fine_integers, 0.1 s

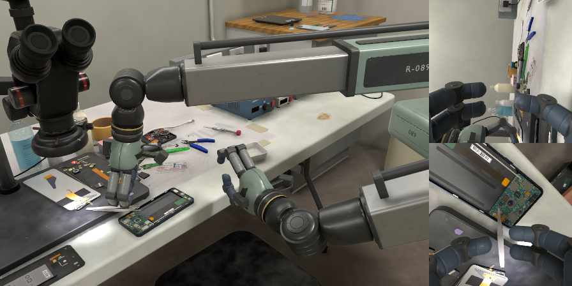R 777 -254 50, 17 -2 -99, 29 96 3, 18, tips 0 -18 129, 12 17 130, -12 17 131. L 567 -235 105, 31 -95 0, 0 0 -100, 30, tips 0 24 130, 12 -23 131, -12 -23 130. Camera 711 415 509, -17 -87 -46, -98 21 -3
77744,-25368,4985,4411,29396,1,1776,0,-1789,12922,1152,1686,13047,-1151,1710,13081,56680,-23511,10545,-3244,20547,-20530,3005,0,2429,12961,1152,-2287,13053,-1151,-2286,13037

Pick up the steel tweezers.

77637,-25288,3982,4486,29450,8,1777,0,-1806,12930,1151,1611,13048,-1151,1698,13089,56682,-23517,10543,-3241,20548,-20525,3007,0,2373,12939,1152,-2297,13044,-1151,-2295,13028
